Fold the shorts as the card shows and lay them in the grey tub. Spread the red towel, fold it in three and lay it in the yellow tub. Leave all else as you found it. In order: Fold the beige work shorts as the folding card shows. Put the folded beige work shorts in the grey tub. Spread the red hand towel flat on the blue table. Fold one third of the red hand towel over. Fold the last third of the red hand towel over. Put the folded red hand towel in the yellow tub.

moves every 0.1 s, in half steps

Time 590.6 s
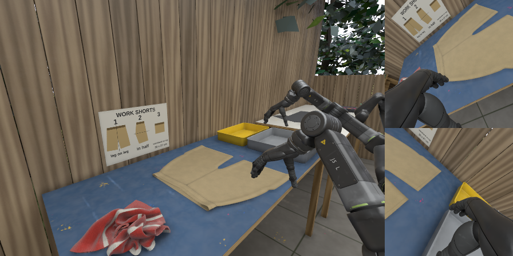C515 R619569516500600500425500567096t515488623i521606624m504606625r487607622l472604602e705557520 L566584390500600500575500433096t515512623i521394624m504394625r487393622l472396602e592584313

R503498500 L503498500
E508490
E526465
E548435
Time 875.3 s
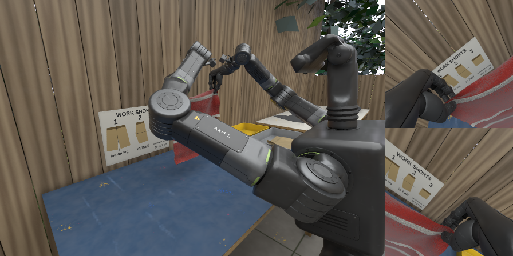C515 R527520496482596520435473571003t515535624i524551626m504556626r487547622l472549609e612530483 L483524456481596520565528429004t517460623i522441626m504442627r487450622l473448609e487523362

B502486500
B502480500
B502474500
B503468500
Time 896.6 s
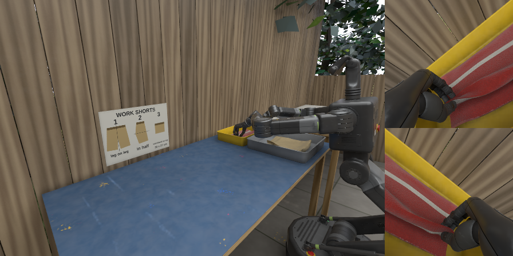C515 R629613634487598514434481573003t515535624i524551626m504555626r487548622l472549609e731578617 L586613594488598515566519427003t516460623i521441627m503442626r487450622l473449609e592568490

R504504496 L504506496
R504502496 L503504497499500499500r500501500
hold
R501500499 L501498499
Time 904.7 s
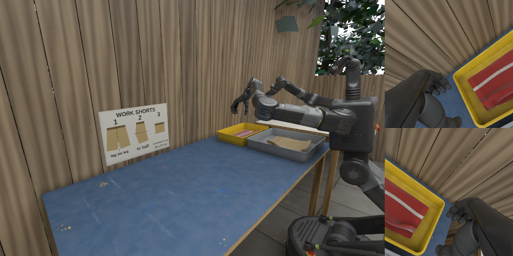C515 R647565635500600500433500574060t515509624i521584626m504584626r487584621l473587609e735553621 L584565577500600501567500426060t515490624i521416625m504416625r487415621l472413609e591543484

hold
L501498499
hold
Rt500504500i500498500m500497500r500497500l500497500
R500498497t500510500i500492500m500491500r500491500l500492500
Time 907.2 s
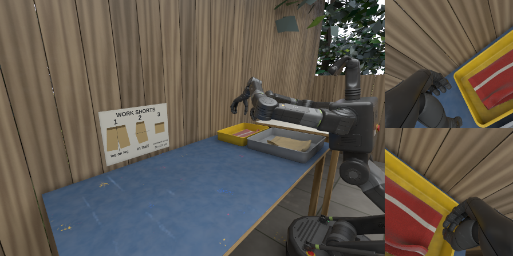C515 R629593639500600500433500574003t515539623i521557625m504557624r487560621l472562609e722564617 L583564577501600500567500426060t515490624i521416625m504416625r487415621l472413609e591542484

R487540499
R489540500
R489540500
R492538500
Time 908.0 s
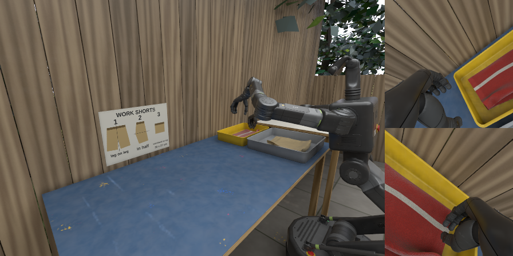C515 R625609639500600500433500574009t515535624i521559625m504558625r487560621l472562609e720572615 L583564577501600500567500426060t515490624i521416625m504416625r487415621l472413609e591542484

R504520498
R504516496
R504512498e501500501
R503508497
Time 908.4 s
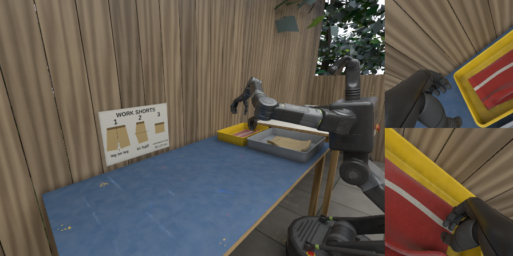C515 R625613639500600500433500574009t515535624i521559625m504558625r487560621l472562609e721574615 L583564577501600500567500426060t515490624i521416625m504416625r487415621l472413609e591542484

R503504497
hold
hold
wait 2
R504498498
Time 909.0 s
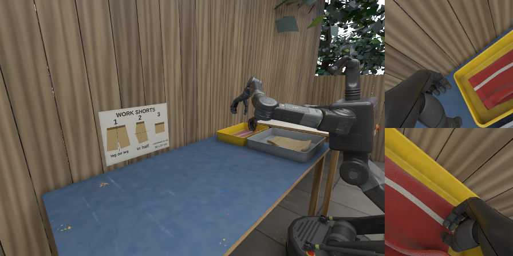C515 R625614639500600500433500574009t515535624i521559625m504558625r487560621l472562609e721574616 L583564577501600500567500426060t515490624i521416625m504416625r487415621l472413609e591542484

R506498497
R507498493
R508496491
R510498493
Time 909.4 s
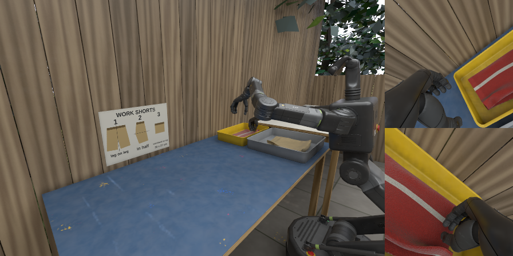C515 R627614637500600500433500574009t515535624i521559625m504558625r487560621l472562609e723574616 L583564577501600500567500426060t515490624i521416625m504416625r487415621l472413609e591542484

R510498493
R511498491
R510496490
R510498490
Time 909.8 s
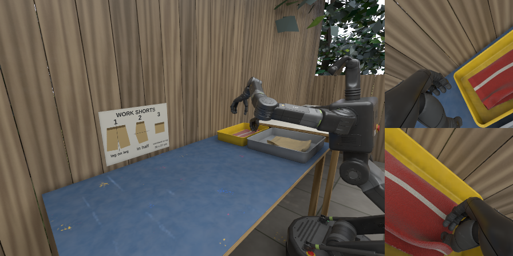C515 R628614636500600500433500574009t515535624i521559625m504558625r487560621l472562609e724575616 L583564577501600500567500426060t515490624i521416625m504416625r487415621l472413609e591542484

R510498490
R510498490
R508498491
R508498491
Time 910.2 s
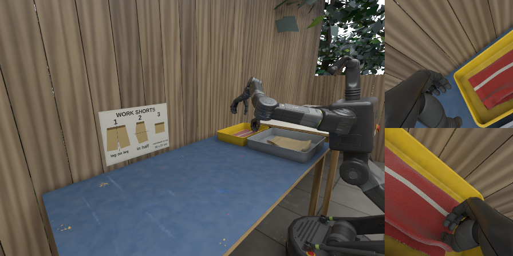C515 R630614634500600500433500574009t515535624i521559625m504558625r487560621l472562609e726575617 L583564577501600500567500426060t515490624i521416625m504416625r487415621l472413609e591542484

R510498490
R510498490
R510500490
R508500491
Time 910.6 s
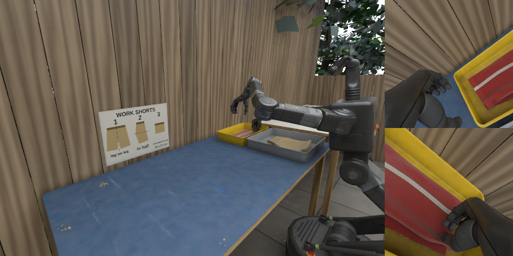C515 R632615632500600500433500574009t515535624i521559625m504558625r487560621l472562609e728576617 L583564577501600500567500426060t515490624i521416625m504416625r487415621l472413609e591542484

R508500491
R510502493
R510504493
R507506493
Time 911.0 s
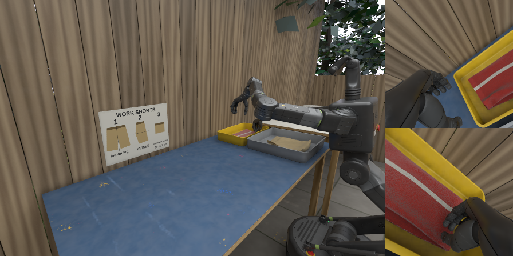C515 R633615631500600500433500574009t515535624i521559625m504558625r487560621l472562609e729577617 L583564577501600500567500426060t515490624i521416625m504416625r487415621l472413609e591542484

R506508494
R504508496
R503508497
R501506499
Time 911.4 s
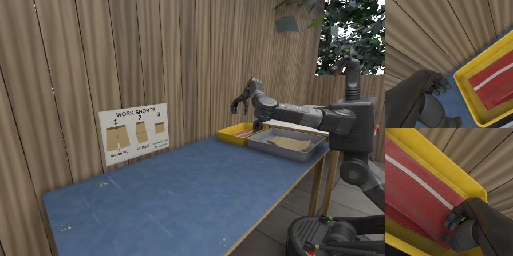C515 R634617630500600500433500574009t515535624i521559625m504559625r487560621l472562609e730578617 L583564577501600500567500426060t515490624i521416625m504416625r487415621l472413609e591542484

R501506499
hold
R501498499
Rm500501501
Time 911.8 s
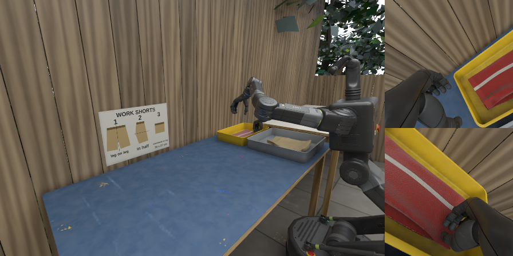C515 R634617630500600500433500574009t515535624i521559625m504558625r487560621l472562609e730578617 L583564577501600500567500426060t515490624i521416625m504416625r487415621l472413609e591542484

hold
hold
Rt500499501
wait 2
R501496499
R501488499t500499500
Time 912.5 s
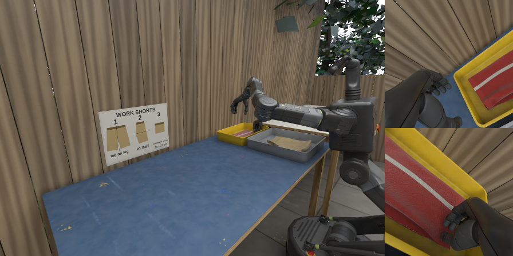C515 R634617630500600500433500574009t515535625i521559625m504559625r487560621l472562609e730578617 L583564577501600500567500426060t515490624i521416625m504416625r487415621l472413609e591542484

R500478497m499501500
R500468497
R501458499
R501450499m501500500
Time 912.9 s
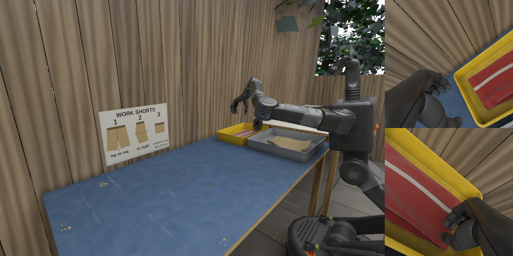C515 R634611630500600500433500574010t515534625i521559625m503559625r487560621l472562609e729575618 L583564577501600500567500426060t515490624i521416625m504416625r487415621l472413609e591542484

R501444499
R504444498
R506440500
R510442501
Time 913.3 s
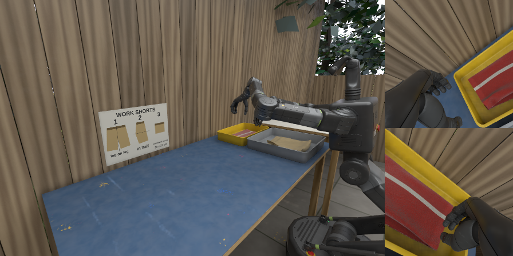C515 R634600630500600500433500574010t515534625i521559625m504559625r487560621l472562609e728570618 L583564577501600500567500426060t515490624i521416625m504416625r487415621l472413609e591542484

R516442501e503468506
R518444501
R520444502
R521446501
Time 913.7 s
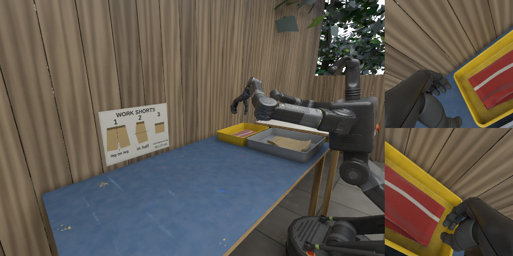C515 R637588630500600500433500574010t515534625i521559625m504559625r487560621l472562609e729564620 L583564577501600500567500426060t515490624i521416625m504416625r487415621l472413609e591542484

R524448501
R525448499
R527450498
R531450499
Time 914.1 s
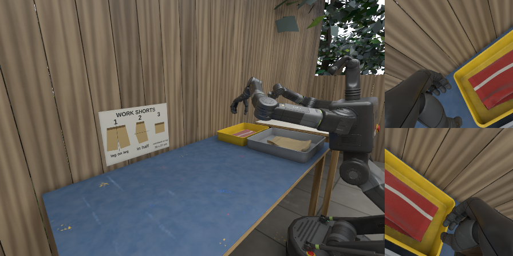C515 R642577631500600500433500574010t515534625i521559625m504559625r487560621l472562609e732560621 L583564577501600500567500426060t515490624i521416625m504416625r487415621l472413609e591542484

R534452499
R534454496
R532462495499500499500
R528468497e517482502
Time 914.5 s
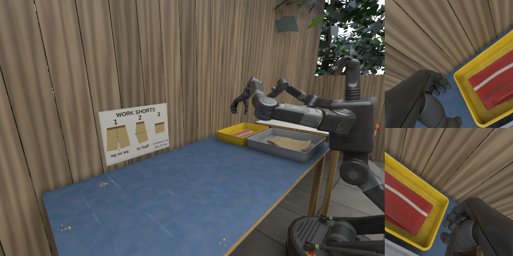C515 R649568630500600500433500574010t515534625i521559625m504559625r487560621l472562609e736556621 L583564577501600500567500426060t515490624i521416625m504416625r487415621l472413609e591542484

R523476497
R516484498
R510490498
R504494498
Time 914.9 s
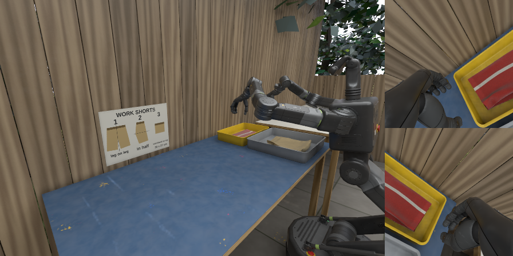C515 R653564630500600499433500574010t515534625i521559625m504559625r487560621l472562609e738554622 L583564577501600500567500426060t515490624i521416625m504416625r487415621l472413609e591542484

hold
hold
R504498498i500501500l500501500 L503496494
R507496498t500494500i500506500m500506500r500506500l500506500 L501496490t500506500i500494500m500494500r500494500l500496499
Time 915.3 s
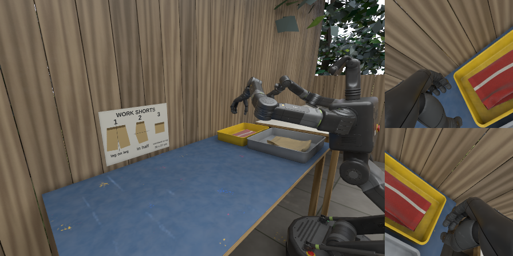C515 R653564630500600499433501574010t515534625i521559625m504559625r487560621l472562609e738554622 L583564576501600500567500426060t515490624i521416625m504416625r487415621l472413609e591542484

R511494497t500488500i500512500m500511500r501510500l500512500 L501494484t500512500i500489500m500489500r500489500l500491497
R514494497t500484500i500516500m500514500r501512500l500514500 L502494480t500516500i500485500m500484500r501488500l500488495
R520492497t500482500i500518500m500517500r501514500l500516500 L504492476t500517499i500487500m500483500r500484500l500486494
R524492498t500482500i500518500m500517500r500518500l500518499 L504490470
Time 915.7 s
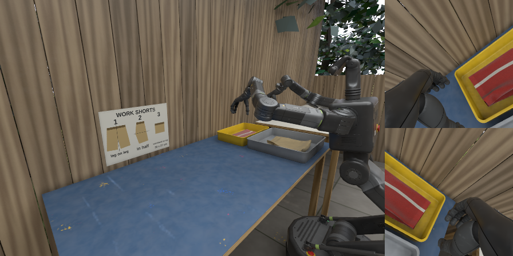C515 R656563630500600500433501574041t515519625i521576625m504574626r488573621l472577610e741553622 L583563573500600500567500426093t515507624i521400626m504399626r488401622l472401605e590542480

R527490498t500482500i500518500m500519500r500517501l501515498 L503490465i500495499
R528490497t500482500i500516500m500519500r500518500l501513497 L503490462i500497499r500498500
R528490497500498500500t500482499i500514500m500519500r500517500l500512495 L502490460
R530490495t500486498i500510500m500514500r500516499l499511495 L502490460500498500500
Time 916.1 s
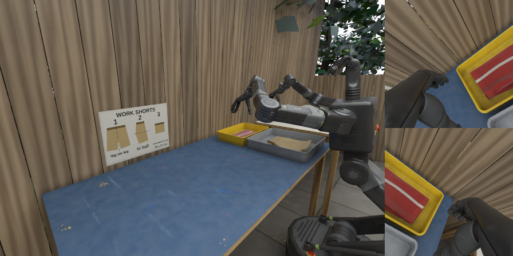C515 R661562630500600500432500574088t515495625i521598626m504599626r488596622l473596606e745553622 L583561565500600500567500426096t515512623i521396625m504393626r487393622l472396602e589543474

R530490498i500507499r500511500l499508496 L503490462
R530488498i500504498 L503488462i500497499
R530488498l500502499 L503490462
R530488495 L503490462
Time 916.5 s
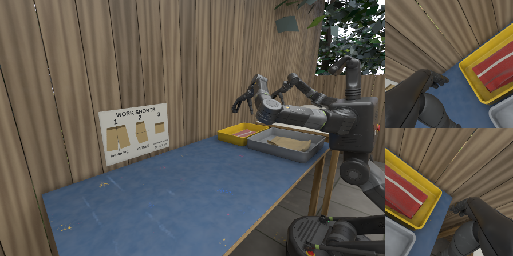C515 R667560629500600500432500573096t515488623i521602625m504606626r488607622l472604602e750553623 L584560557500600500568500427096t515512623i521395625m504393626r487393622l472396602e588543467

R531490496 L502490460
R528490497 L502490460
R528490497 L503490462
R530488498 L502488463
